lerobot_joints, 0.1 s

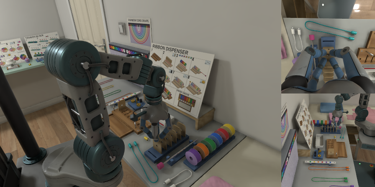R joints 43 -65 -9 133 0 56 -36, 415 -21 104, 0 0 -100, 53 85 0, 20, tips 0 -20 157, 19 0 157, 0 19 157, -19 0 157. Torso joints 497. Base. Camera 157 -544 605, 33 82 -46, 91 -41 -9
{"j1.pos": 43.4, "j2.pos": -65.0, "j3.pos": -9.3, "j4.pos": 132.8, "j5.pos": -0.1, "j6.pos": 56.4, "j7.pos": -36.3, "grip.pos": 12, "thumb_x.pos": 0.0, "thumb_y.pos": -19.7, "thumb_z.pos": 157.2, "index_x.pos": 19.3, "index_y.pos": 0.0, "index_z.pos": 157.3, "middle_x.pos": 0.0, "middle_y.pos": 19.2, "middle_z.pos": 157.4, "ring_x.pos": -19.4, "ring_y.pos": 0.0, "ring_z.pos": 157.4, "t1.pos": 497.4, "forward.pos": 0.0, "left.pos": 0.0, "turn_left.pos": 0.0}

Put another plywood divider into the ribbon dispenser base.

{"j1.pos": 43.2, "j2.pos": -65.0, "j3.pos": -7.7, "j4.pos": 134.7, "j5.pos": 0.0, "j6.pos": 52.8, "j7.pos": -36.1, "grip.pos": 12, "thumb_x.pos": 0.0, "thumb_y.pos": -19.7, "thumb_z.pos": 157.2, "index_x.pos": 19.4, "index_y.pos": 0.0, "index_z.pos": 157.3, "middle_x.pos": 0.0, "middle_y.pos": 19.3, "middle_z.pos": 157.4, "ring_x.pos": -19.2, "ring_y.pos": 0.0, "ring_z.pos": 157.4, "t1.pos": 497.4, "forward.pos": 0.2, "left.pos": 0.0, "turn_left.pos": 0.0}
